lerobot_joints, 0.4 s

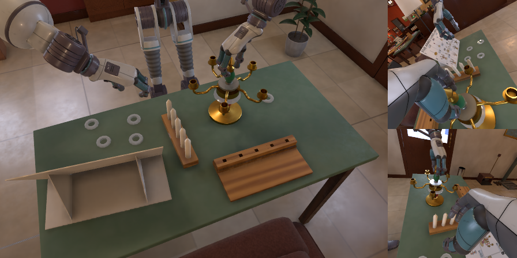R joints 112 69 -121 110 -53 45 143, 534 -263 263, -29 17 -94, 50 87 0, 53, tips 22 21 153, 34 94 155, 9 95 155. L joints 117 53 -127 123 84 -27 0, 527 105 249, 0 0 -100, -37 93 0, 37, tips 21 -29 153, 33 -87 155, 9 -87 154. Torso joints 549. Base. Camera 1267 -291 941, -58 20 -79, 32 95 0
{"right_j1.pos": 112.4, "right_j2.pos": 69.3, "right_j3.pos": -120.8, "right_j4.pos": 109.7, "right_j5.pos": -52.6, "right_j6.pos": 45.0, "right_j7.pos": 143.0, "right_grip.pos": 45, "right_thumb_x.pos": 21.7, "right_thumb_y.pos": 20.7, "right_thumb_z.pos": 153.3, "right_index_x.pos": 34.0, "right_index_y.pos": 94.3, "right_index_z.pos": 155.0, "right_middle_x.pos": 9.2, "right_middle_y.pos": 94.6, "right_middle_z.pos": 154.8, "left_j1.pos": 117.2, "left_j2.pos": 52.8, "left_j3.pos": -127.4, "left_j4.pos": 123.2, "left_j5.pos": 84.4, "left_j6.pos": -27.3, "left_j7.pos": 0.4, "left_grip.pos": 31, "left_thumb_x.pos": 21.4, "left_thumb_y.pos": -29.4, "left_thumb_z.pos": 153.3, "left_index_x.pos": 33.3, "left_index_y.pos": -86.8, "left_index_z.pos": 154.6, "left_middle_x.pos": 8.8, "left_middle_y.pos": -87.3, "left_middle_z.pos": 154.0, "t1.pos": 549.2, "forward.pos": 0.0, "left.pos": 0.0, "turn_left.pos": 0.0}

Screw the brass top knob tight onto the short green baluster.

{"right_j1.pos": 112.4, "right_j2.pos": 69.4, "right_j3.pos": -120.8, "right_j4.pos": 109.6, "right_j5.pos": -52.6, "right_j6.pos": 45.0, "right_j7.pos": 143.0, "right_grip.pos": 45, "right_thumb_x.pos": 21.9, "right_thumb_y.pos": 20.2, "right_thumb_z.pos": 153.3, "right_index_x.pos": 34.1, "right_index_y.pos": 94.3, "right_index_z.pos": 155.0, "right_middle_x.pos": 9.2, "right_middle_y.pos": 95.3, "right_middle_z.pos": 154.7, "left_j1.pos": 110.7, "left_j2.pos": 55.3, "left_j3.pos": -119.9, "left_j4.pos": 129.5, "left_j5.pos": 52.3, "left_j6.pos": -40.0, "left_j7.pos": 45.8, "left_grip.pos": 31, "left_thumb_x.pos": 22.1, "left_thumb_y.pos": -29.0, "left_thumb_z.pos": 153.1, "left_index_x.pos": 33.8, "left_index_y.pos": -87.0, "left_index_z.pos": 154.4, "left_middle_x.pos": 8.8, "left_middle_y.pos": -87.3, "left_middle_z.pos": 154.1, "t1.pos": 549.2, "forward.pos": 0.0, "left.pos": 0.0, "turn_left.pos": 0.0}
